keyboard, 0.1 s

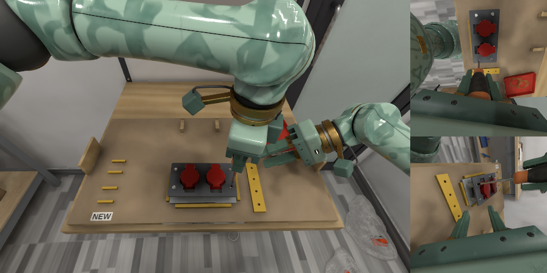R 144 379 250, -82 57 -1, -57 -82 -2, 42. L 65 299 198, -1 100 1, 27 0 96, 30. Base. Head 0 50. Camera 499, 0 77 64, 100 0 0

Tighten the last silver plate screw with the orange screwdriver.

L> a1 r5 q3 x30
